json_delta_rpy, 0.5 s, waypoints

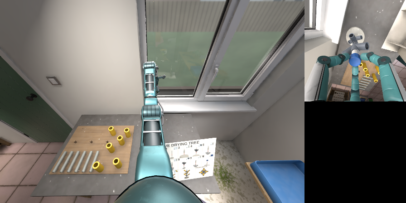R 711 98 398, 0 0 -100, -100 2 0, 34, tips 0 -25 151, 21 12 152, -22 13 152. Base. Head 8 43. Camera 112 11 877, 72 10 -68, 14 -99 0

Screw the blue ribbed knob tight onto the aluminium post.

{"arm": {"position": {"x": 0.3, "y": -0.2, "z": -1.2}, "rotation": {"roll": 0.1, "pitch": 0.1, "yaw": -0.3}, "grip": 0.24, "thumb": {"thumb_x": 0.0, "thumb_y": -1.0, "thumb_z": 1.0}, "index": {"index_x": 2.0, "index_y": 1.0, "index_z": 1.0}, "middle": {"middle_x": -0.6, "middle_y": 0.0, "middle_z": 0.0}}, "head": {"pan": 0.1, "tilt": 0.0}}
